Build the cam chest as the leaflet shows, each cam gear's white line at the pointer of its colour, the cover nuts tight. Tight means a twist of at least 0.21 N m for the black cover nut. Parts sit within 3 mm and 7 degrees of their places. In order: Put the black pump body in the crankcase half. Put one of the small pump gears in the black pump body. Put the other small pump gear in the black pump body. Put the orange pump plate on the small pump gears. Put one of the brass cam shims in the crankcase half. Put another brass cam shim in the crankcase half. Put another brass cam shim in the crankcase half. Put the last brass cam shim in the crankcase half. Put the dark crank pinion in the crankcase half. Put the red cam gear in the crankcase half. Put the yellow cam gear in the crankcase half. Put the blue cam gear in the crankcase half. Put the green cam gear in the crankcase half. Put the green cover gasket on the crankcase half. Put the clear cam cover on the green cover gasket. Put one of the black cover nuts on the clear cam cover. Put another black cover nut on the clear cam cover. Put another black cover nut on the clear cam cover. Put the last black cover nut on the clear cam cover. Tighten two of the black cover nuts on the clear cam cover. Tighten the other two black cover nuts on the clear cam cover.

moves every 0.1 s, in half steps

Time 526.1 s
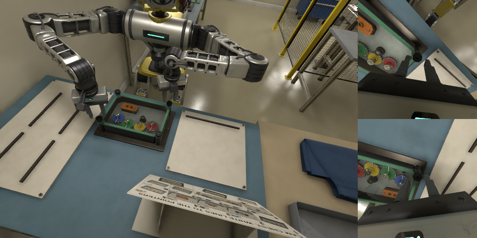C550 R434651367500600500405500469037e382592417 L505651398500600500594500533037e576592389

R498528501 L500506500500446500500
R500524500 L500508500500430500500
R500518500 L500508500500424500500
R500510500500502500482 L500510500501426502500e501494502
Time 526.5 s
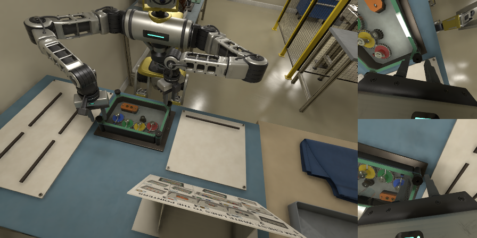C550 R434657367500600500405500469037e382594416 L505652398500600500569500572037e576592389

R500504500500506500500 L500518500500446500500
R500500500500516500500 L500524500500470500500
R500500500500550500500 L500520500
R500500500500586500500 L500510500500498500482
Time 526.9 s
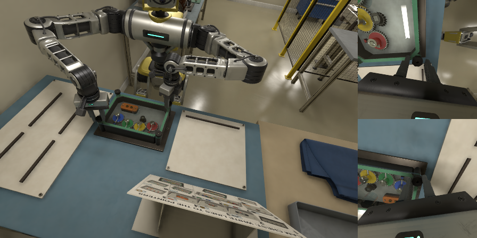C550 R434657367500600500401500486025e382594416 L505656398500600500547500588037e576593389

R500500500500602500492e502492499 L500504500500506500500
R500500500500604500500 L500502500500518500500
R500500500500606500500 L500502500500554500500
R500500500500606500500 L500502500500590500492
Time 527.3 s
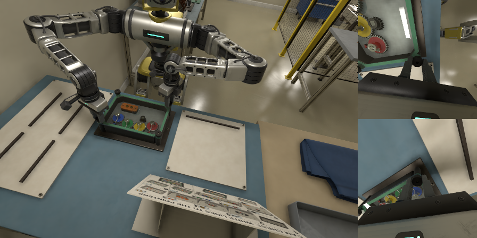C550 R434657367500600500419500559025e382593416 L505657398500600500562500578025e576594389

R500500500500606500500 L500502500500608500500
R500500500500604500500e504488499 L500502500500612500500
R500500500500604500500 L500502500500612500500
R500500500500606500500 L500502500500612500500e500498500
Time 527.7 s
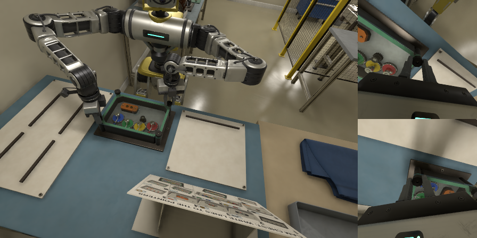C550 R434657367500600500483500599025e382592417 L505657398500600500599500510025e576595389

R500500500500606500500 L500502500500612500500
R502500499500604500500 L500500500500612500500
R502500499500604500500 L500500500500612500500
R502500499500606500500 L500500500500610500500
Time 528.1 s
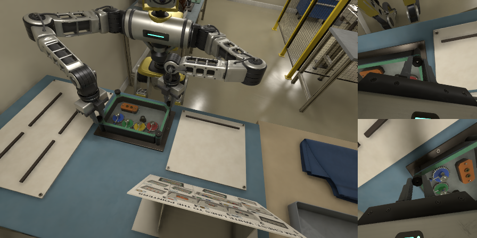C550 R434657367500600500557500582025e382591417 L505657398500600500575500434025e576595389

R500500500500606500500 L500500500500610500500e500500500
R500500500500606500500 L500500500500610500500
R500500500500606500500e506486498 L500500500500610500500
R500500500500604500500 L500500500500610500500
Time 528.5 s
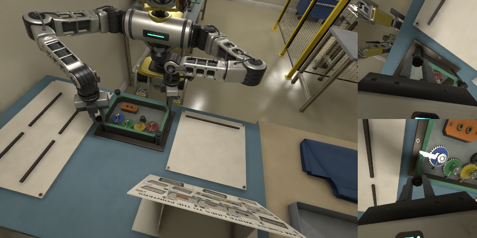C550 R434657367500600500598500518025e382590417 L505657398500600500504500400025e576596389

R500500500500604500500 L500500500500610500500e500498500
R500500500500606500500 L500500500500610500500
R500498500500606500500 L500500500500610500500
R500498500500606500500 L500500500500612500500
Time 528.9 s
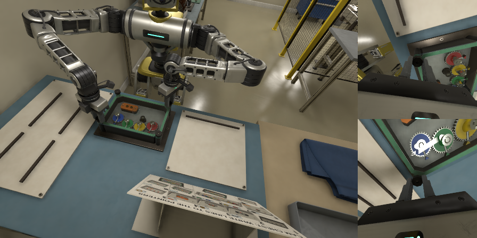C550 R434657367500600500583500444025e383588417 L505657398500600500430500429025e576596389

R500498500500604500500 L500500500500612500500e500498500
R500498500500604500500 L500500500500610500500
R500498500500606500500e503486501 L500500500500610500500
R500498500500606500500 L500500500500610500500
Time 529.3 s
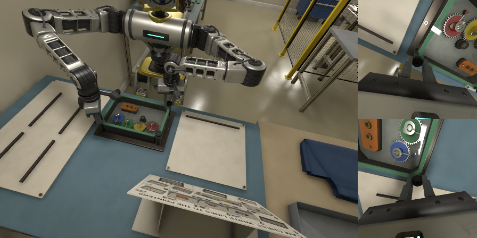C550 R434657367500600500520500402025e383587416 L505657398500600500400500503025e576596388

R500498500500606500500 L500500500500610500500
R500498500500598500500 L500500500500610500500e500498500
R500498500500562500500 L500500500500610500500
L500500500500610500500
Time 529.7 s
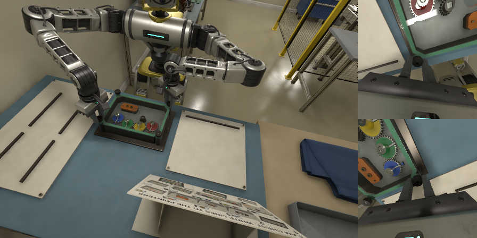C550 R434657367500600500456500410025e384585416 L505657398500600500433500574025e576596388

R500498500500504500500 L500500500501610502500
L500500500500604500500e504496500
L500500500500566500500
L500500500500524500500
